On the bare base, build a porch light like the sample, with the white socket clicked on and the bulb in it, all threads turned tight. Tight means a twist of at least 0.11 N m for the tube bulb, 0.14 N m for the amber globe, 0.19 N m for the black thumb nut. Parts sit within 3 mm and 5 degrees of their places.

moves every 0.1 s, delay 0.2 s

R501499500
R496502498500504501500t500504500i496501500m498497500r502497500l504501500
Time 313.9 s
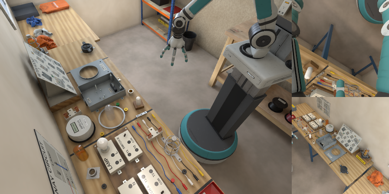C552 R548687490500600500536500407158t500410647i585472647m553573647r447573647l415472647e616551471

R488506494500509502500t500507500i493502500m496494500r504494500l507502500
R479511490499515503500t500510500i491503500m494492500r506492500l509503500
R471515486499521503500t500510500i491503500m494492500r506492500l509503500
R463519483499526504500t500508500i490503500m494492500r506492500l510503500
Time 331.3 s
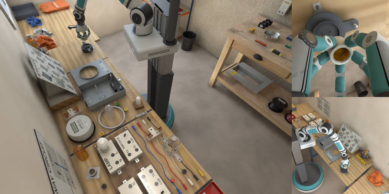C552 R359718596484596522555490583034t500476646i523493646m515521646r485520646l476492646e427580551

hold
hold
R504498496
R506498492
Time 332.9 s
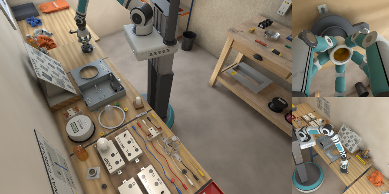C552 R359728593483596523555490583034t500476646i524493646m515521646r485520646l476492646e424585552

R501505499
R503502501
R504502502
R502501500
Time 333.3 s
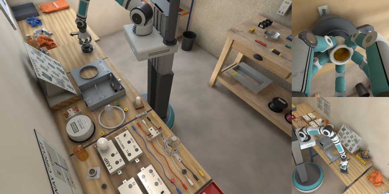C552 R359732594483596523555490583034t500476646i524493646m515521646r485520646l476492646e422589553

R499502498
R500504498
R501505500
R501506500
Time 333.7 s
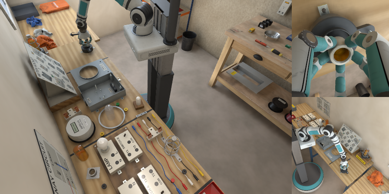C552 R360733594483596523555490583034t500476646i524493646m515521646r485520646l476493646e422589553

hold
hold
R501500500
R501496500500499500500
R500496499500496500500
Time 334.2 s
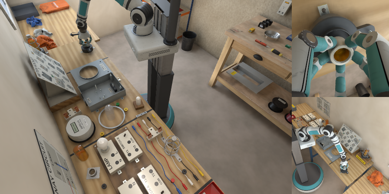C552 R360733594483596523555490583034t500477646i524493646m515521646r486520646l476493646e422589553

R500498499500493500500
R503500501500495500500
R505501502
R502501500t499517491m484478486
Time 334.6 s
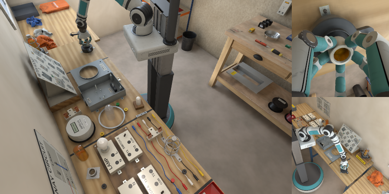C552 R359732593482596522550490586034t500476646i524493646m515521646r485520646l476493646e423589553

R498502498t499517491
R499503498t499517491
R501505500
hold
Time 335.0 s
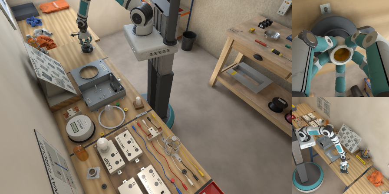C552 R359733593482596521549490587034t500477646i524493646m515521646r486521646l476493646e423589553

hold
R501500500t499517491m484477485r518475482l525507486
R501496500500501500500
R500496499500507500500
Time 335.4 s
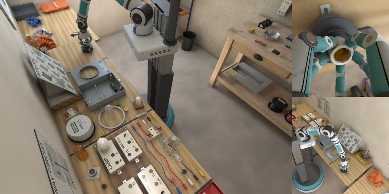C552 R360733594482596521549490587034t500477646i524493646m516521647r486520646l476493646e423589553

R499498499500513500500
R502500500500511500500
R504501501
R502501499
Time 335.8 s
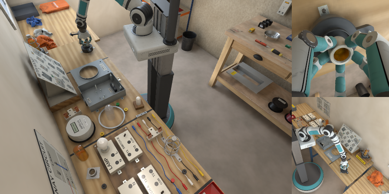C552 R359732594484596523557490582034t500476646i524493646m515521647r485520646l476493646e422589552

R499502498
R499504498
R501505500
R501505500
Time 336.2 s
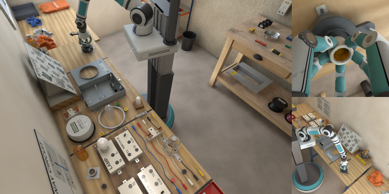C552 R360733594485596524561490579034t500477646i523493646m515521646r485520646l476493646e422590552

R501505500
hold
Rt499517491i478510487r519476481
hold
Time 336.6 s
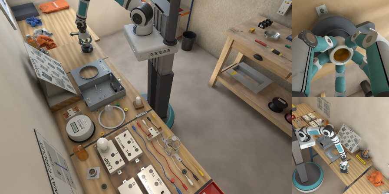C552 R360733594485596524560490579034t500476646i523493646m515521646r485520646l476493646e422590552

R501500500500498500500
R501496500500496500500t499517491
R501496500500495500500t499517491m484478485
R501496500500495500500t499517491
Rt499517491
Rt499517491
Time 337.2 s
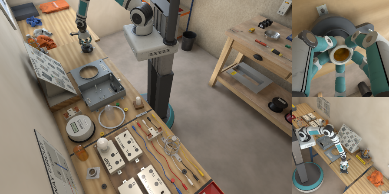C552 R359732594484596523556490582034t500476646i523493646m515521646r485520646l476492646e422588553

Rt499517491
Rt499517491
Rt499517491
R501499499t499517491
R501500499500500499500t499517491
R501501499t499517491
R501501499t499517491
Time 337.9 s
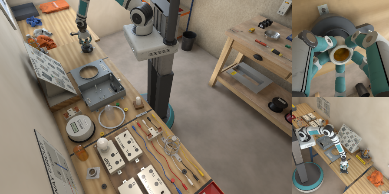C552 R360732594483596523555490583034t500476646i523493646m515521646r485520646l476492646e423588553

R501500499t499517491
Rt499517491
Rt499517491
R502500500t499517491i478509488
Rt499517491
Rt499517491
Rt499517491i477510487
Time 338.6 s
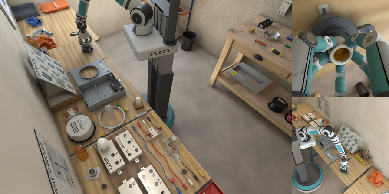C552 R360733594484596523555489583034t500476646i524493646m515521646r485520646l476492646e422589553

R501500500t499518491
R500500499t499518491
R500500499t499518491
R501502499t499518491
R501503500t499518491
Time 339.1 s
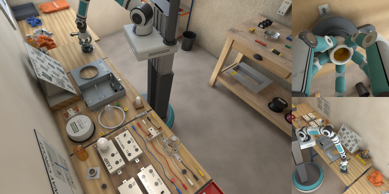C552 R359733593484596523555489583034t500476646i524493646m515521646r485520646l476493646e422589553

Rt499518491
Rt499518491
Rt499518491
Rt499518491
Rt499518491
R502503500t499518491
R502506500t499518491
R502508500t499518490
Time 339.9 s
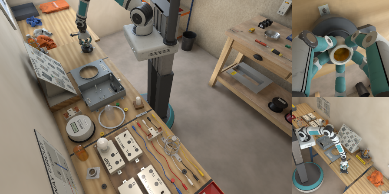C552 R359733593484596523555489583034t500476646i524493646m515521646r486520646l476493646e422590553

R501509500t499518490
R501511500t499518490
R501512500t499518490m484478486
R502511500i475508485m483477484r516477484l526508485
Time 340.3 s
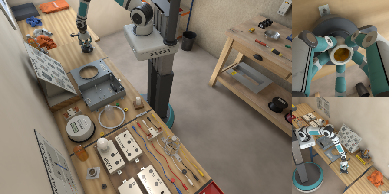C552 R359735593484596523555489583034t500477646i524493646m516521646r486520646l476493646e421591553

R502512500
hold
hold
R502507500
R502502500
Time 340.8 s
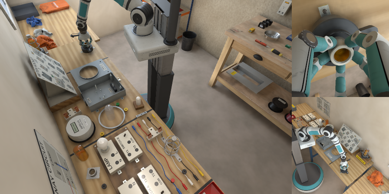C552 R359735593483596523555490583034t500477645i523493646m516521646r486520646l476493645e421591553

R501498500
R502495500
R502494500
hold
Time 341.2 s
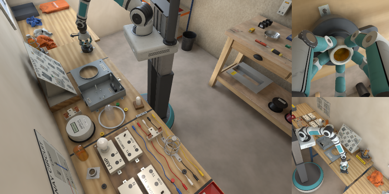C552 R359735593484596522555489583034t500476646i523492646m515521646r485520646l476493646e421591553

hold
R502498499
hold
hold
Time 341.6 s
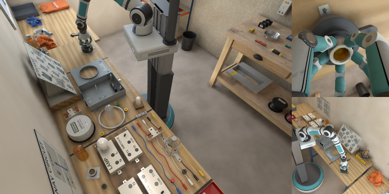C552 R359735593484596522555490583034t500476646i523492646m515521646r485520646l475492646e422590553

Rm484477485r517478484
R501499499
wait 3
R502497500t500513494i482506491m489484491r513484490l519506490
R502495500t500504499i495502498m496495498r504495498l506502498
R502495500500499500500t500499500i501500500m500501500r500501500l499500500
hold
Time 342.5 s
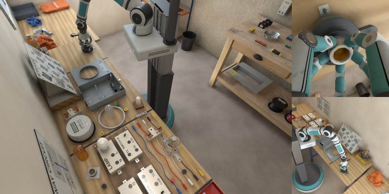C552 R360734593484596523555489583035t500475646i524492646m515521647r485520647l475492647e422590553

Rt500500499m500500499r500500499l500500499
Rt500500499i500500499m501500499r500500499l500500499
Rt500498499i502499499m502502499r498502499l498499499
Rt500495500i505499500m503504500r497505500l496498500
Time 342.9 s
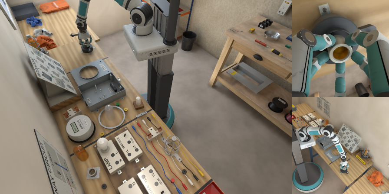C552 R360734594484596522554489584038t500473646i526491646m516523646r484521647l473492647e422590553

Rt500495500m502503500r497504500
R501497499500499500500
R501488499500497499500t500499500
R503479496500495498500
R514479484501491497500
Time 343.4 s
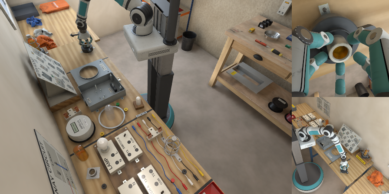C552 R360733594484596522553489584048t500468646i530490646m519526646r481526646l470490646e422588553

R526485469501487496500
R534490457501482495500
R538493450501479495500
R540496447501478494500
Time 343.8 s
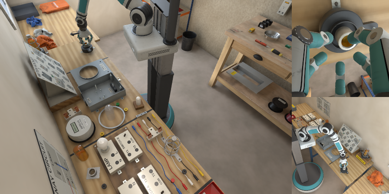C552 R365726587485597521542487590048t500468646i530490646m519526646r481526646l469490646e426581549

R540497446501477494500
R538497445501475494500
R535497443501473493500
R531497440501471493500
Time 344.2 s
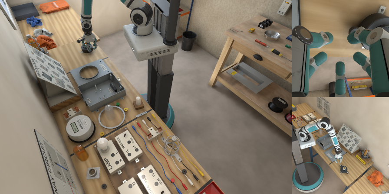C552 R383724562487597518504482598048t500468646i530490646m519526646r481526646l469490646e431568536

R526498438501469493500
R523498437501468494500
R521498437501466494500
R520498437501465493500
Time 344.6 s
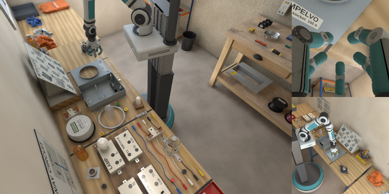C552 R394722539489598516465481592048t500468646i530490646m519526646r481526646l469490646e433564525

R521498438501464493500
R523498438501463494500
R525498439501463494500
R527498440500462494500
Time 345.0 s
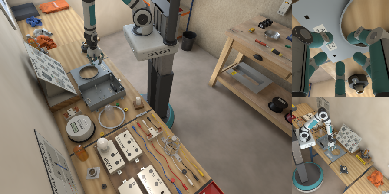C552 R404721508491599513419485556048t500468646i530490646m519526646r481526646l469490646e438561504

R529499440500461494500
R529499440500461494500
R529498441499461495500
R532498443499461495500
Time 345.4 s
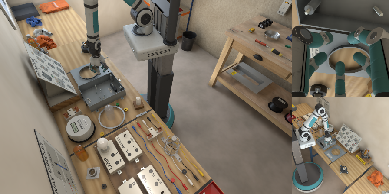C552 R414720486493599511401491510048t500468646i530490646m519526646r481526646l469490646e443560492

R535498445499461495500
R541498448499461495500
R547498453499462495500
R552497460499462496500
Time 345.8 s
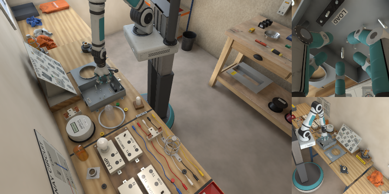C552 R429720458495600507415499447048t500468646i530490646m519526646r481526646l469490646e456560475

R556497466498461496500
R560497473498461496500
R562498478498462496500
R559498481498464497500
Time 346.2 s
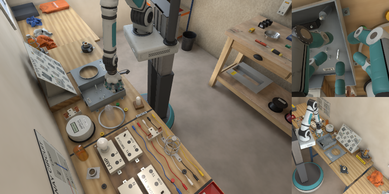C552 R449719443496600505451502413048t500468646i530490646m519526646r481526646l469490646e467559469

R553498483498467497500
R544498486499472498500
R536498488499478498500
R527499491499484498500
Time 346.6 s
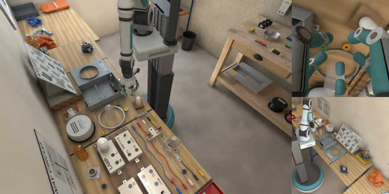C552 R474718434498600502503502400048t500468646i530490646m519526646r481526646l469490646e481559465

R518499494499489499500
R509499497499494499500
R503499499
hold
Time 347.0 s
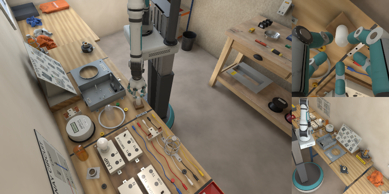C552 R486718430499600501528501404048t500468646i530490646m519526646r481526646l469490646e489559463

hold
hold
hold
R499500502
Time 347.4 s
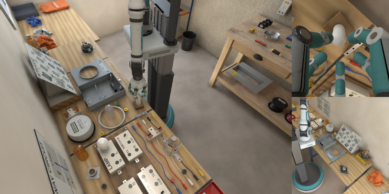C552 R487718429500600500530500405048t500468646i530490646m519526646r481526646l469490646e489559463

hold
R499500502
hold
hold
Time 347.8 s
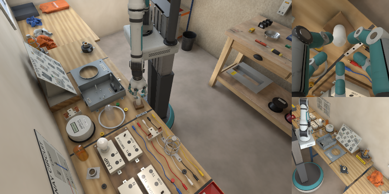C552 R487718430500600500530500405048t500468646i530490646m519526646r481526646l469490646e489559463

hold
R499506501
R498513500
R498519499
R498522499
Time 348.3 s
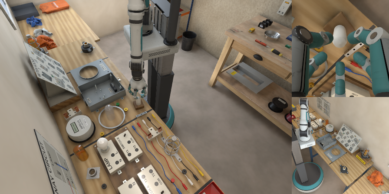C552 R486721430500600500530500405048t500468646i530490646m519526646r481526646l469490646e488561461

R499522500
R500520502
R500516502
R500511501
